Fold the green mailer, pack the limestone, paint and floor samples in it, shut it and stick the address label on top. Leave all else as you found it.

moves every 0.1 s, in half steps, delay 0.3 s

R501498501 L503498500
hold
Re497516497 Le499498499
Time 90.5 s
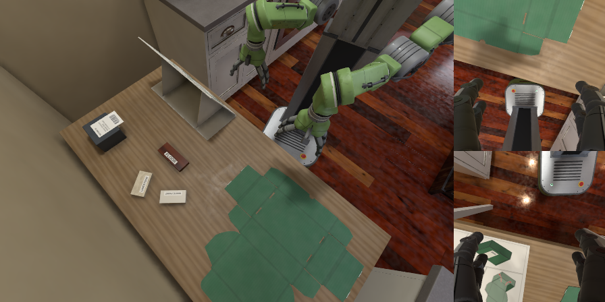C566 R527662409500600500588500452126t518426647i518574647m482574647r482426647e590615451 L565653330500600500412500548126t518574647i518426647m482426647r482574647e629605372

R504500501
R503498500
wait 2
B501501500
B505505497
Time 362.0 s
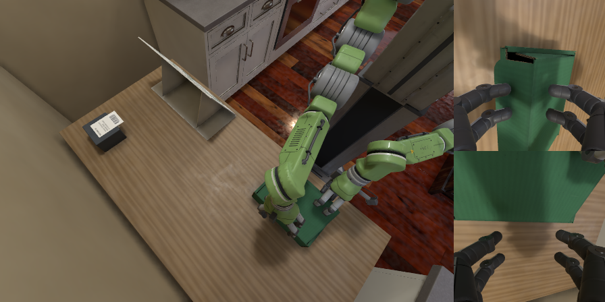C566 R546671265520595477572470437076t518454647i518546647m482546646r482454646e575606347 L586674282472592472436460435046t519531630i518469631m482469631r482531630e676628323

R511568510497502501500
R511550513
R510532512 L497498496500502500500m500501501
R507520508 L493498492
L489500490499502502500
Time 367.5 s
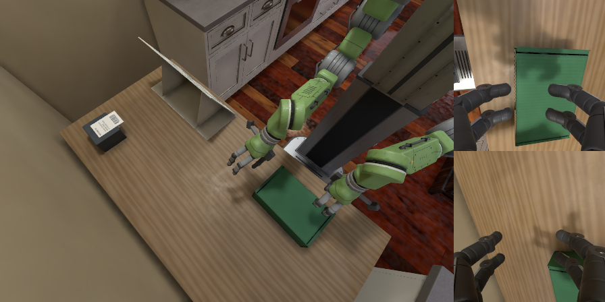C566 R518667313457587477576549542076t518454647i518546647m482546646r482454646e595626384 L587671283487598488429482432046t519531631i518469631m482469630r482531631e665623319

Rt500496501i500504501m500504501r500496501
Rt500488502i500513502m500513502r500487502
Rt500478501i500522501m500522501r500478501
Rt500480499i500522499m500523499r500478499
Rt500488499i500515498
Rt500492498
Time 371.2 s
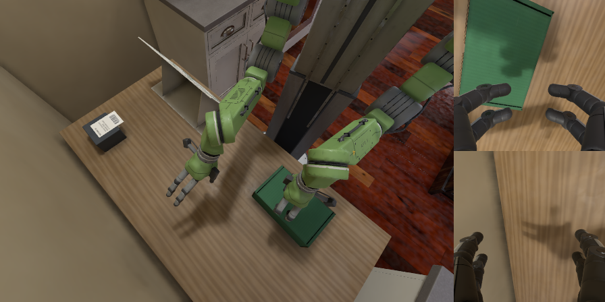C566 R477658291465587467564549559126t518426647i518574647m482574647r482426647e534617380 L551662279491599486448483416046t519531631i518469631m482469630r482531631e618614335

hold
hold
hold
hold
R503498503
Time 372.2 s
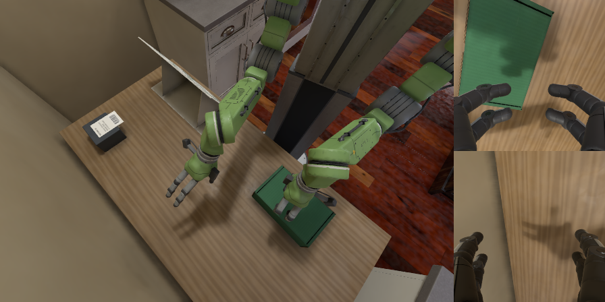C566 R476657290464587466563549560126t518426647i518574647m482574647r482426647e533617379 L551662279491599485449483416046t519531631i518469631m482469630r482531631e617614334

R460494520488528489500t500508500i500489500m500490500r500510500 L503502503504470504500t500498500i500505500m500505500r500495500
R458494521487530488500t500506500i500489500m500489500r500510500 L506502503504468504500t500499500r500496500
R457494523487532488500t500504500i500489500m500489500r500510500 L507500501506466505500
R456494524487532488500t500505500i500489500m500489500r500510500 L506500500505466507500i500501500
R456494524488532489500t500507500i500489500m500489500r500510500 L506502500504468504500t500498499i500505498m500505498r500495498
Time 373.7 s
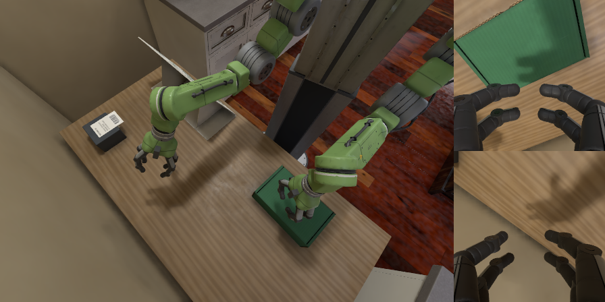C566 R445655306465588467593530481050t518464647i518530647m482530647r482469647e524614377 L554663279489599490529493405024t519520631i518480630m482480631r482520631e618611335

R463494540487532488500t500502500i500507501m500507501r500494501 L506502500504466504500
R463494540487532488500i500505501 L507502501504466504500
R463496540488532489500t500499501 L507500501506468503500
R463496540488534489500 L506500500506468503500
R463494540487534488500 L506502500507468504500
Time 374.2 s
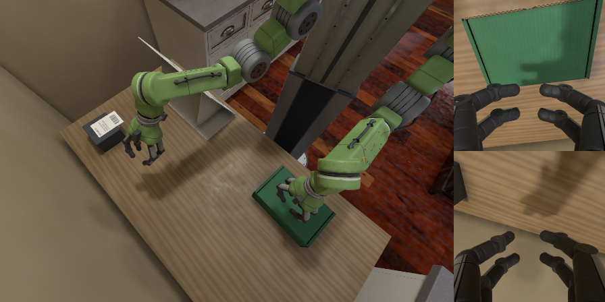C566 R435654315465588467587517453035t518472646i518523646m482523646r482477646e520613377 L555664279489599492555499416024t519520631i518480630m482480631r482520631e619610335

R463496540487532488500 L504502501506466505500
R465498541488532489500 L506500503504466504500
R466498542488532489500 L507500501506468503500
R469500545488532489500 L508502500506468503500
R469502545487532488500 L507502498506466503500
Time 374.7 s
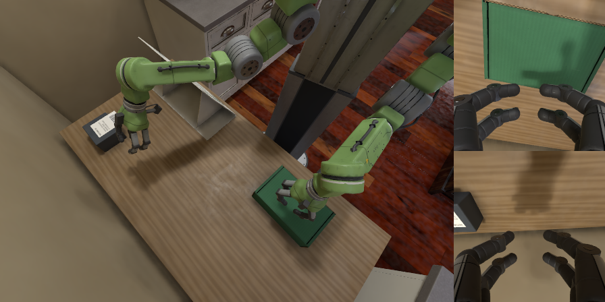C566 R423653327465588466567498425041t518471647i518528647m482528646r482473646e515611378 L556664279487599494580507441024t519520631i518480630m482480631r482520631e619608336

R472504545487534488500 L506500500507466501500
R472504545488534489500 L506500500507468501500
R472506545488532489500 L507502501506468503500
R471504546487532491500 L507502501506468503500
R471504546485532489500 L507500501506466503500
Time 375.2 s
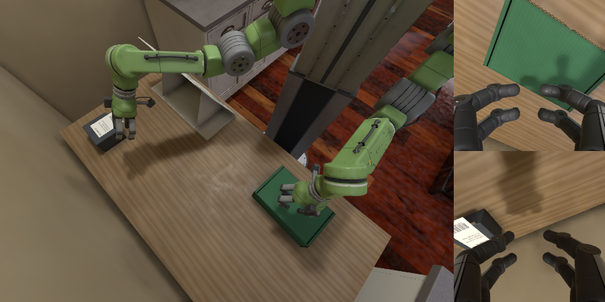C566 R414654339465588467539481410041t518471647i518528647m482528646r482473646e509609380 L557665279487599496595511470024t519520631i518480630m482480631r482520631e620607336

R472502545487532488500 L506500500506466503500
R472504545488532489500 L506502500506468503500
R473508543488532489500 L506502500506468503500
R475514542487534488500 L507500501507468501500e500502500
R476518541487534488500 L507500501507468501500
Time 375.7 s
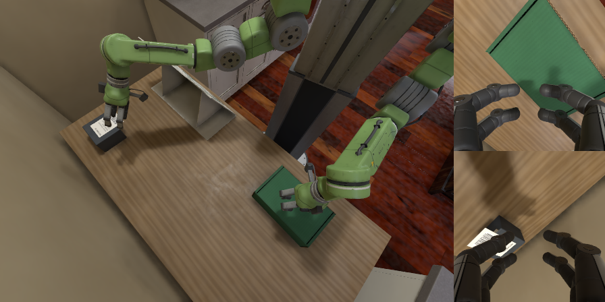C566 R405656351465587466508467406041t518471647i518528647m482528646r482473646e503607383 L558665279486599497599514502024t519520631i518480630m482480631r482520631e620606336

R479524540488532489500 L507502501507466501500
R479526538488532489500 L508502500507466501500
R482530538488532489500 L507500498507468501500
R480528536488532489500 L506500500506468500500
R480528536488532489500 L507502501506466500500
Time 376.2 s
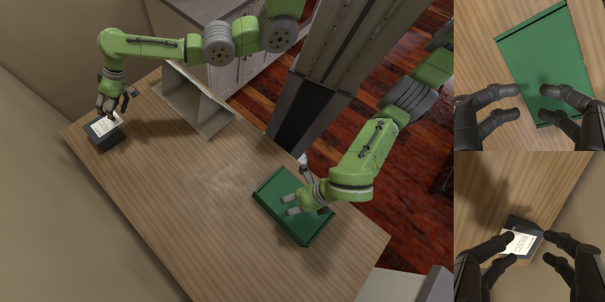C566 R397661363465587466475456414041t518471647i518528647m482528646r482473646e497606386 L559666279486599499593514533024t519520631i518480630m482480631r482520631e620605336

R482526535488532489500 L507502501507466501500
R484524532490528490500 L506500500507468501500
R487518526491522492500 L506502500507468501500
R494510516496512496500 L506502500504478501500
hold
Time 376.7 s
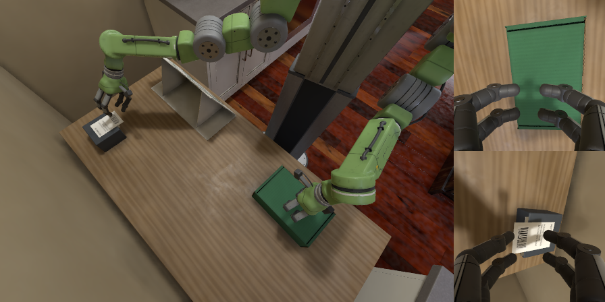C566 R391669372465588467445452432041t518471647i518528647m482528646r482473646e490605390 L560666278485599501578511562024t519520631i518480630m482480631r482520631e620604336

hold
hold
hold
hold
R503496503
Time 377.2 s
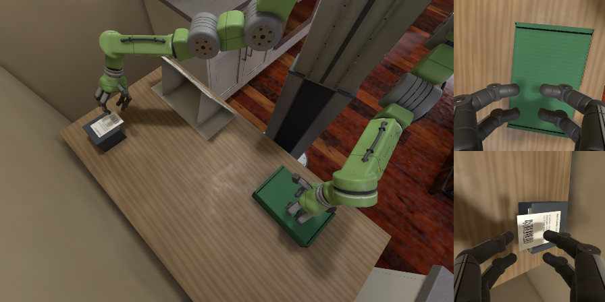C566 R389672376465588467437452440041t518471647i518528647m482528646r482473646e487604391 L561667278485599502567509574024t519520631i518480630m482480631r482520631e621603336

hold
hold
R503516497 L506500500503486500500
R501534493e496502499 L507500501506472500500e500512500
R498544490 L507502501507466501500
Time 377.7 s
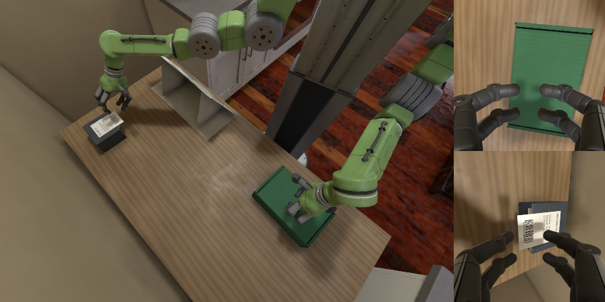C566 R389672376465588467437452439041t518471647i518528647m482528646r482473646e487604391 L561667278484599502567509574024t519520631i518480630m482480631r482520631e620603336

R494540492 L506502500507466501500
R493532490500502500500 L506500500508468500500
R490522488 L507502501507468498500
R487510485 L508500500507466498500
R487502485 L508502500508466500500
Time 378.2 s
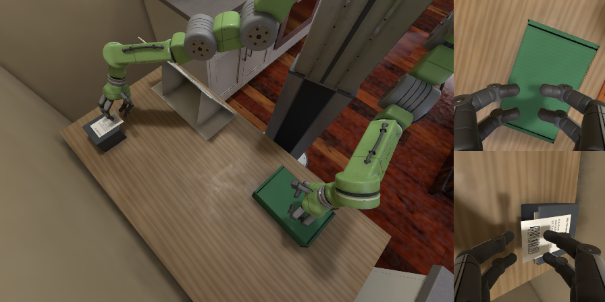C566 R388682374465588467437452439041t518471647i518528647m482528646r482473646e484605391 L562667278484599503545505589024t519520631i518480630m482480631r482520631e621604336

R488498486 L508502500508468500500
R490498488 L506500500506470500500
R495498493 L504500501503482500500
hold
hold
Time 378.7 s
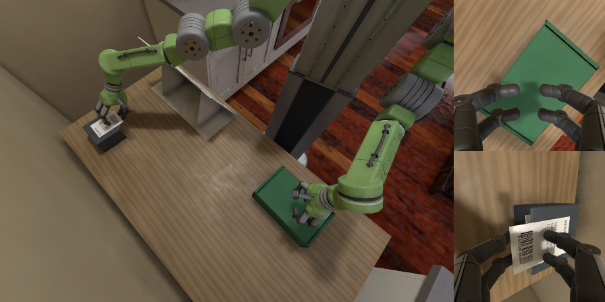C566 R384685370465588467436452440041t518471647i518528647m482528646r482473646e479603389 L563668278483598505518498598024t519520631i518480630m482480631r482520631e621603336

R504496501t500503500i500497500m500498501r500502501 L504500501503486500500
R504494504t500506500i500495500m500496501r500504501 L506502500507472498500e499510499
R504492504i500495500m500495500r500505500e501504501 L507502498508466500500e500518500
R506492503t500506500i500495500m500494500r500506500e503496503 L508500500507466498500e501514501
R507492504t500506500i500495500m500494500r500506500e500492500 L507500501507468498500e500512500
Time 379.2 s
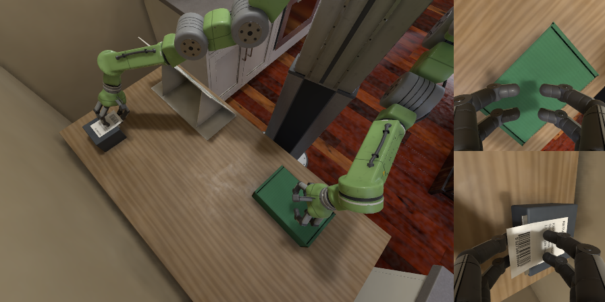C566 R383685369465588467436452440038t518473647i518527647m482527647r482473647e478602389 L563668278483598506503495600024t519520631i518480630m482480631r482520631e621602336

R507494504t500506500i500495500m500495500r500506500e504500501 L507502501508468500500
R506492505t500506500i500495500m500494500r500506500 L506502500507466498500
R506492505t500506500i500495500m500494500r500506500 L506502500507466498500
Rt500506500i500495500m500494500r500506500 L506500500507468498500
R504494501t500506500i500495500m500494500r500506500 L508500500508468497500
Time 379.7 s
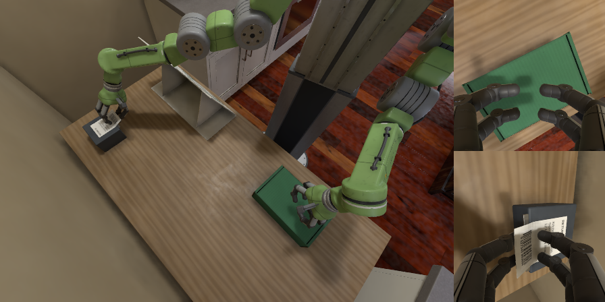C566 R384683370465588467436452440020t518483647i518519647m482519647r482482647e479603389 L565669278482598508471487595024t519520631i518480630m482480631r482520631e621606336

R504494501t500506500i500494500m500494500r500506500 L508502500508468497500
Rt500506500i500494500m500494500r500506500 L506502500507468498500
R504496501i500494500m500494500r500506500 L506500500507468498500
R506494503i500494500m500495500 L507500501507468498500
Rt500505498i500494497m500493497r500506497 L507502501510466498500
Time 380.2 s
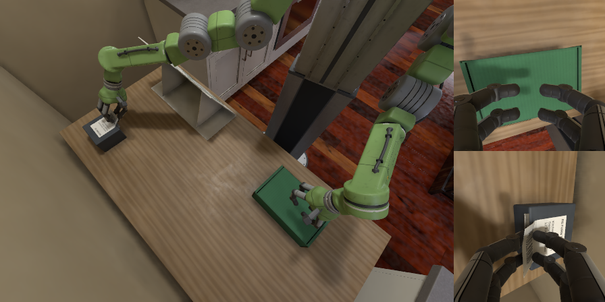C566 R384682371465588467436452440003t518493647i518511647m482510647r482490647e480603389 L566669278482598509443482580024t519520631i518480630m482480631r482520631e621604335

Rt500511494i500485492m500484491r500515491 L507502501510468498500
R504496501t500517490i500478486m500476485r500523486 L506500500507472498500
R504494501t500517490i500477486m500475485 L507500501504476498500
R501486501t500515491i500477487 L507500501503486500500
R499478499t500514492m500477487
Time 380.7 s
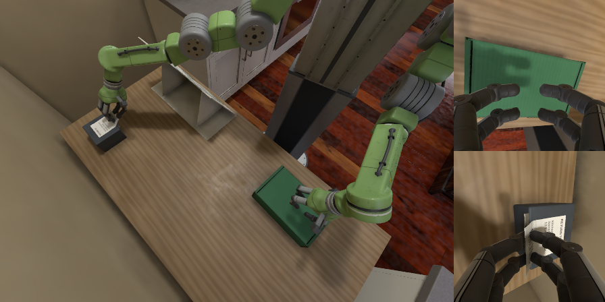C566 R385682371465588467436452440000t518496646i518508646m482507647r482495646e481603389 L567670278481597512421478557024t519520631i518480630m482480631r482520631e621602335

R498472496
R497466494r500520489
R495460493
R495454493499500501500
R498448496497500503500
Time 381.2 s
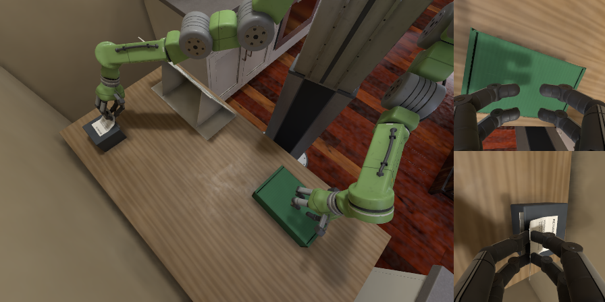C566 R384677370465588467436452440000t518497645i518508646m482506646r482496645e481602389 L567670278480597512416477550024t519520631i518480630m482480631r482520631e621602335

R506442503496500504500 L501498501
R519442518493500507500
R532446530489500509500
R541456538489498509500
R544466541490498510500
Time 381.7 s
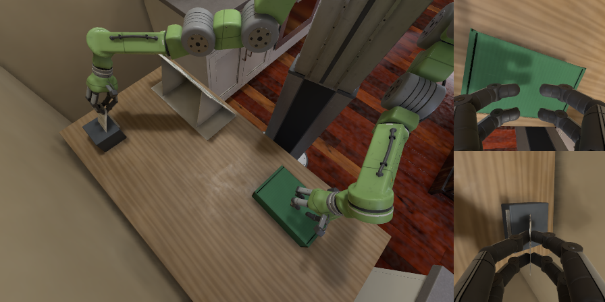C566 R383665369463586466437449441000t518497645i518508646m482506646r482496645e483599389 L567670278480597512417477550024t519520631i518480630m482480631r482520631e621602335

R531482526
hold
R501500501
hold
Rm500476486r500519490
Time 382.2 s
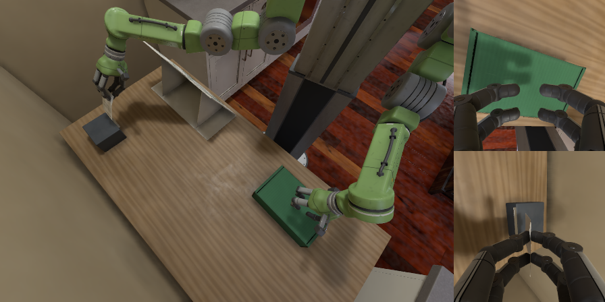C566 R392655378456580459442440445000t518497645i518508646m482506646r482496645e496602393 L567670278480597512417477550024t519520631i518480630m482480631r482520631e621602335

R504498501499500501500
Re501508501
Re500524500 Le500502500
R503498500e497534500 Le500498500
Re494532500
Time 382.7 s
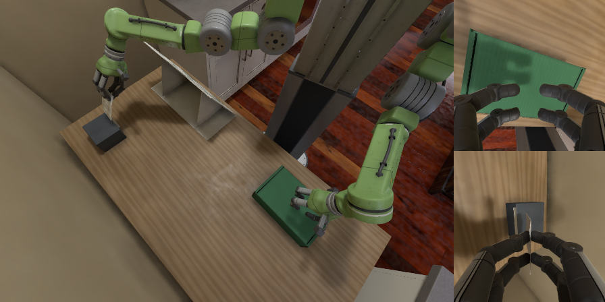C566 R392655378456580459442440445000t518497645i518508646m482506646r482496646e496602393 L567670278480597512417477550024t519520631i518480630m482480631r482520631e621602335

Re494532500
Re494536500
Re496548502 Le500498500
R508496488501500499500
R517498464503500497500
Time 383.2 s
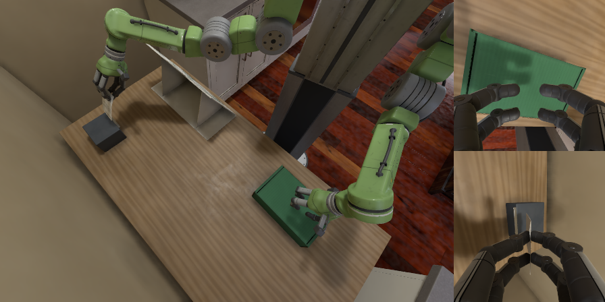C566 R392655378456580459442440445000t518497645i518508646m482506646r482496646e496608393 L567670278480597512417477550024t519520631i518480630m482480631r482520631e621602335

R524496438505500494500e513508474
R531494417507500493500e513508468
R537494407507500493500i500476486e516506465
R543494406507500493500
R550496410505500494500
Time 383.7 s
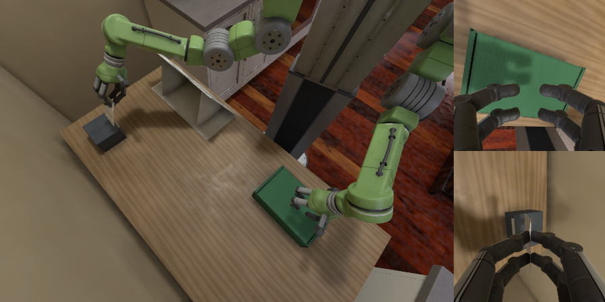C566 R395655370458582461441442444000t518497645i518508646m482506646r482496646e497615390 L567670278480597512417477550024t519520631i518480630m482480631r482520631e621602335

R558496414504500496500
R563496417r500518491
R565496418500498497500
R569496419500498497500
R572496422
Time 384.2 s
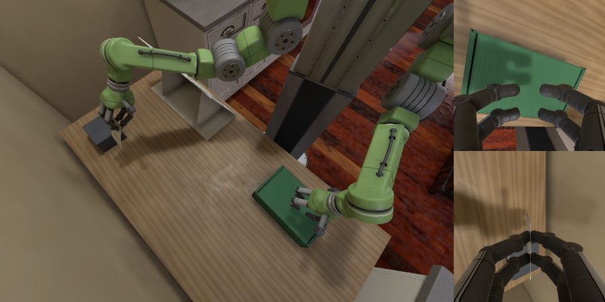C566 R409654343463587466437450441000t518497645i518507646m482506646r482496646e504616381 L567670278480597512417477550024t519520631i518480630m482480631r482520631e621602335

R575498428501500499500
R579498432
R584498436
R585500440
R587500444
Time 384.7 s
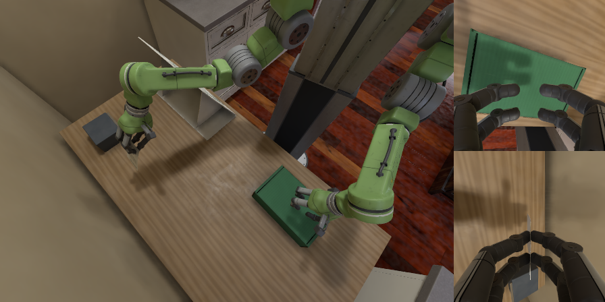C566 R428654321464587467437451440000t518497645i518507646m482506646r482496646e515618377 L567670278480597512417477550024t519520631i518480630m482480631r482520631e621602335

R590500450497498500500
R595500460494496503500
R598500471492494503500
R601500482490492505500e549516548 Le500498500
R604502490489492506500
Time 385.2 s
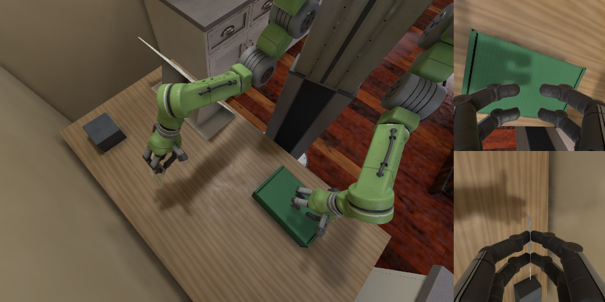C566 R452654306463587466437450440000t518497645i518507646m482506646r482496646e527619378 L567670278480597512417477550024t519520631i518480630m482480631r482520631e621602335

R604502493490492507500m500475485r500517491
R604504493490492507500
R604502493489492506500
R604502493489492506500
R605504496490492507500e489504556 Le499500499
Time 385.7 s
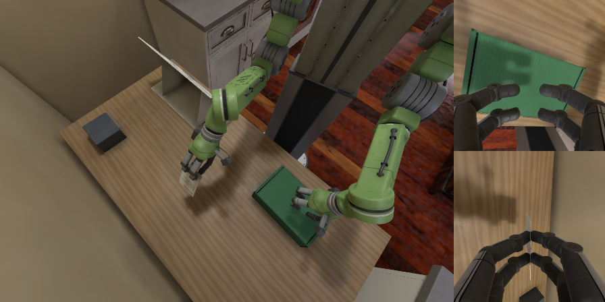C566 R477654301461582458444442441000t518497645i518507646m482506646r482495646e540622392 L567670278480597512417477550024t519520631i518480630m482480631r482520631e621601335

R605506499489492509500
R606506503488490508500
R605506507486490509500
R605508510486490509500
R605508510486490509500
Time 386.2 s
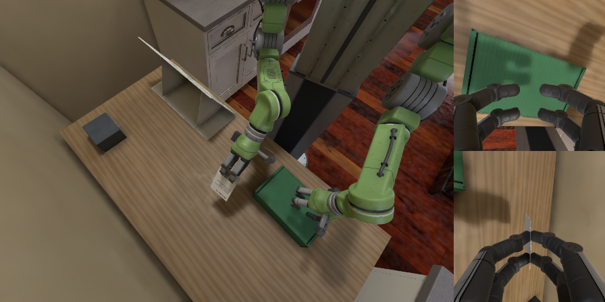C566 R509655299457573446454431444000t518497645i518507646m482506646r482495646e539622408 L567670278480597512417477550024t519520631i518480630m482480631r482520631e621601335

R604508509488490510500
R601508509488490510500
R591508508489490509500
R577506506492492506500
R553504505494496503500
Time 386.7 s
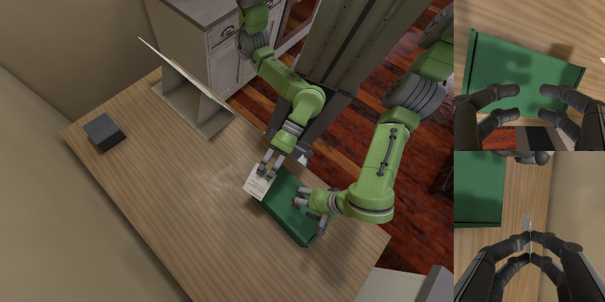C566 R537656302456560433466420450000t518497645i518507646m482506646r482495646e525622410 L567670278480597512417477550024t519520631i518480630m482480631r482520631e621601335

R523502505499498501500
R504500501
hold
hold
hold
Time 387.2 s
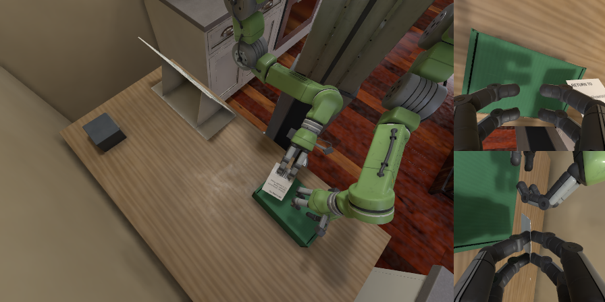C566 R551657303457554428472416453000t518497645i518507646m482506646r482495646e523625401 L567670278480597512417477550024t519520631i518480630m482480631r482520631e621601335

hold
R499500501i500475485r500517492
hold
hold
R500500503
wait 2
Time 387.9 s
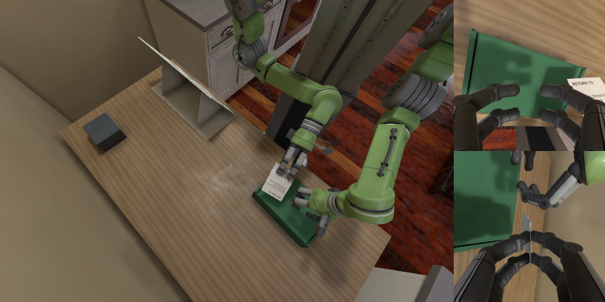C566 R551657303457555428472416453000t518497645i518507646m482506646r482495646e523624401 L567670278480597512417477550024t519520631i518480630m482480631r482520631e621601335

B500507494
B501518484
B501531473
R511500494 B502542465
B503550458
B503554454
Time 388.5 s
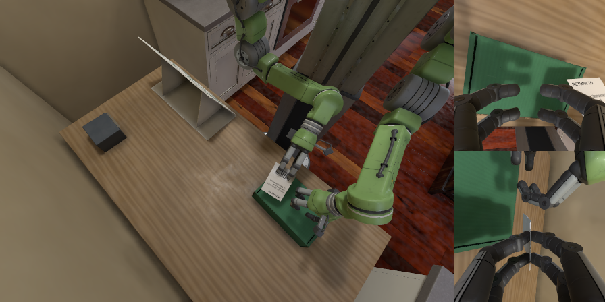C566 R551657302455555429470416454000t518497645i518507646m482506646r482495646e526624401 L567669277481597512418478553024t519520631i518480630m482480631r482520631e623601333

B503555454
L496500502 B503553456
B503547460
B502538467
B501527476
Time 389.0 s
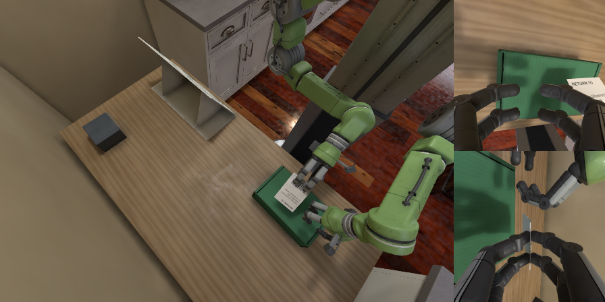C566 R563657293445555437464416458000t518497645i518507646m482506646r482495646e552624395 L575670266482597515427477564024t519520631i518480630m482480631r482520631e637601313

B500515487
hold
hold
hold
hold
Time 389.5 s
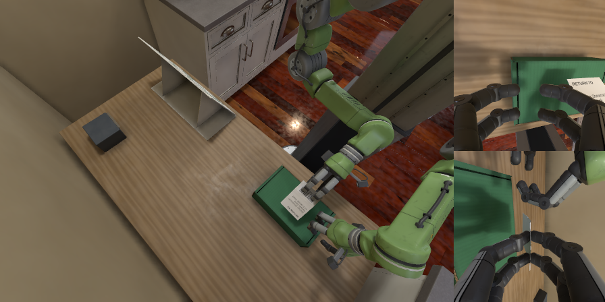C566 R569657286438555444460416462000t518497645i518507646m482506646r482495646e569624390 L577670257484597517434477572024t519520631i518480630m482480631r482520631e644601298

hold
hold
hold
hold
hold
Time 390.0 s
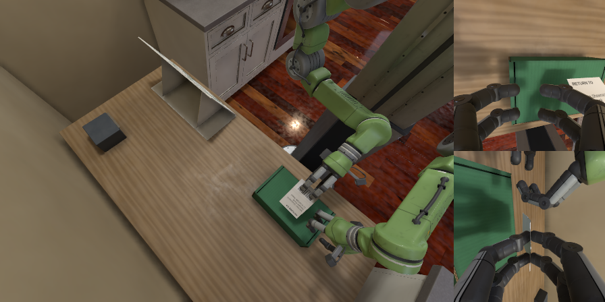C566 R568657287439555443460416463000t518497645i518507646m482506646r482495646e569624390 L577670258484597517434477572024t519520631i518480630m482480631r482520631e644601298

hold
R502516501502500496500 L496508507498500499500
R504536497505500494500e503500499 L493518510497500496500e499516502
R504546497508500493500e507504495 L489522513497500496500e497522501
R505548498509500491500e504502497 L488522516496500496500e497524501
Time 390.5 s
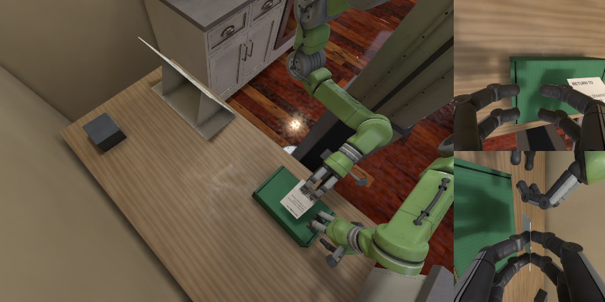C566 R569658287439555443460417463000t518497645i518507646m482506646r482495646e570624389 L577670258484597517434477572024t519520631i518480630m482480631r482520631e644601298

R506542501507500490500e504498497 L483516521496500496500e499524502
R506536505507500490500e503494499 L480508526495500497500e497520501
R507534508510500489500e502494501 L480504526495500497500e496512500
R507532508510500489500 L477504529496500496500
R506524505506500492500 L466510541493500492500
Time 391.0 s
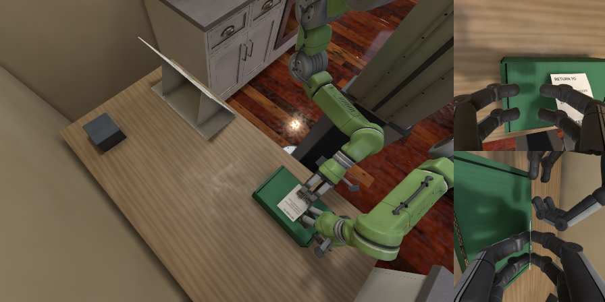C566 R570669286443563447454422458000t518497645i518507646m482506646r482495646e571625388 L574675262488598514434482572024t519520631i518480630m482480631r482520631e644607298

R503514504504500496500 L456514552489500490500
R501506503 L456520554488500492500
R502502501501500498500 L464524547492500494500
L480526528
Rm500475484 L495528511
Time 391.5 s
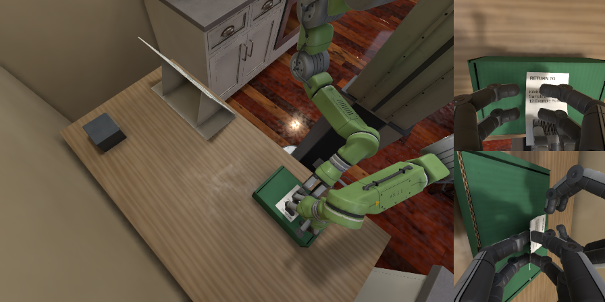C566 R571677288448570452448429452000t518497645i518507646m482506646r482495646e572624388 L564678273495600505433493574024t519520631i518480630m482480631r482520631e639608298

L502528501
L504526500
L505520503500500500500
L505516503m500498503
Lm500497504
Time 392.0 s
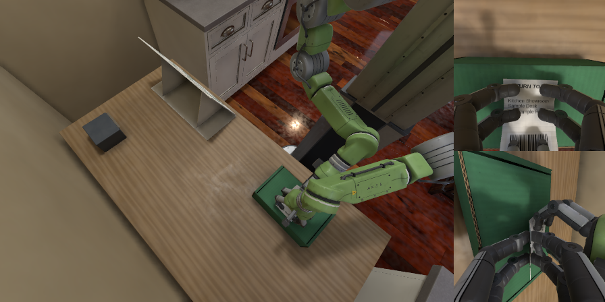C566 R571677288448571452448430452000t518497646i518507646m482506646r482495646e572624388 L560685278498600503433496574024t519520631i518480630m482481629r482520631e634610297

hold
L507510504m500496504r500502502
Lm500496505
R502496501t500512494i500481490m500481489r500513495 Lm500495505
Rt500504498i500493497m500493497r500504498 Lm500495506r500503503
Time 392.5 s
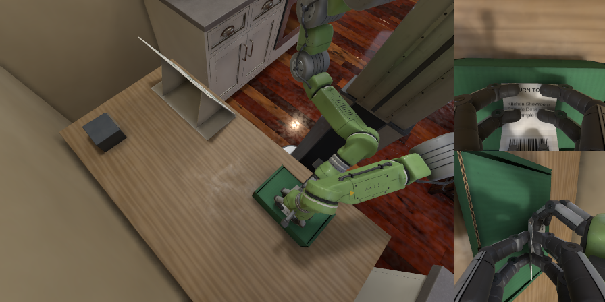C566 R571677288448571452448430452000t518496646i518507646m482506646r482495646e572624387 L560687278498600503433496574024t519520631i518480630m482482628r482519629e634611297

Rt500499500i500501500m500501500r500499500 Lm500494506
Rt500499500i500501500m500501500r500499500 Lr500503503
Rt500499500i500502500m500502500r500499500 Lm500493506
Rt500499499i500503500m500503500r500499499
Rt500496499i500506500m500506500r500496499 Lm500492505r500503502
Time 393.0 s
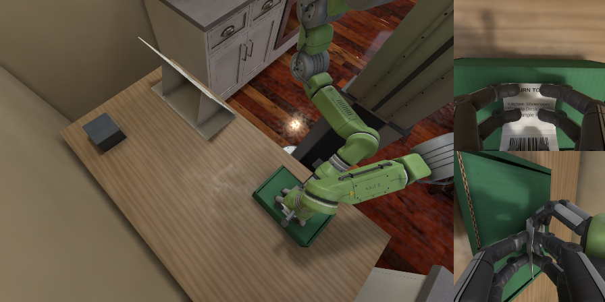C566 R571677288448571452448430452000t518493647i518507646m482507646r482493647e572624388 L560687278498600503433497574024t519520631i518480630m482482629r482519630e634611297

R503498504t500489498i500512500m500511500r500489498 Lm500492505r500503502
R506498505t500483498i500516500m500515500r500483498 Lm500491505
R515496514t500484498i500511500r500484498 Lr500503502
R523492520t500489499i500506501r500488499 Lm500492505
R528492525 Lr500501500
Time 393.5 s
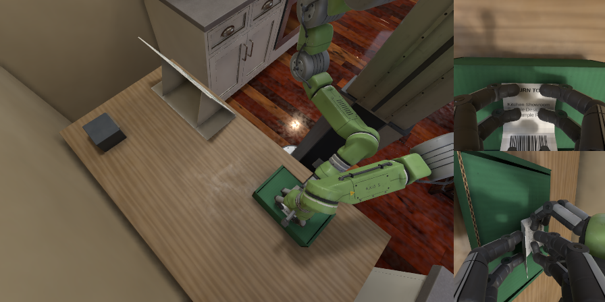C566 R571677288448571452448429452018t518482646i518516646m482515646r482482647e572624388 L560687278498600503432497574024t519520631i518480630m482481630r482520631e634611297

R531492528t500503499i500493498m500492498r500506499 Lr500499499
R530494530t500513498i500483494m500482495r500519496
R531492528t500519496i500476490m500476491r500527492
R537486534t500515496i500482493m500483493r500521493 Lm500495503r500499499
R543478539t500494503i500515505m500517505r500489504
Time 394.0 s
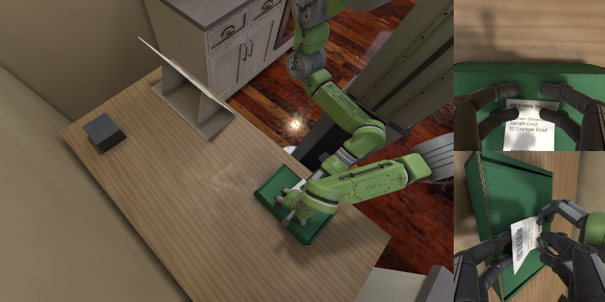C566 R577676293448570452448429453039t518469645i518523646m482523646r482470645e569623388 L560687278498600503432497574024t519520631i518480630m482479631r482522632e634611297

R547474541t500489505i500522508m500521507 Lm500496503
R541476538
R527484522r500494502
Lm500497503
hold
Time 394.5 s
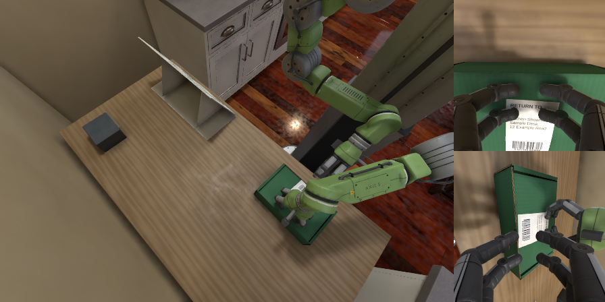C566 R588670304448570451448429453028t518477646i518520646m482521646r482479645e565621386 L560687278498600502432497574024t519520631i518480630m482478631r482521631e634611297

hold
Lm500497503
Lm500498503
R495498506 L507496508499502502500
R484496514 L516476521495506502500
R477496520 L521476526494506504500m500499501
